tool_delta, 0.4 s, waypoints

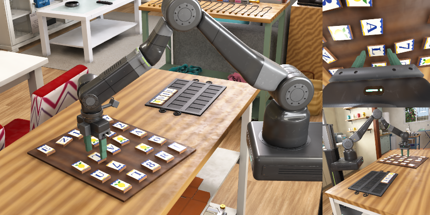R -232 795 1341, 0 100 0, 73 0 -69, 64. Camera 834, -1 43 90, 100 2 0

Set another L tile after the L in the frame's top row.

R500500515
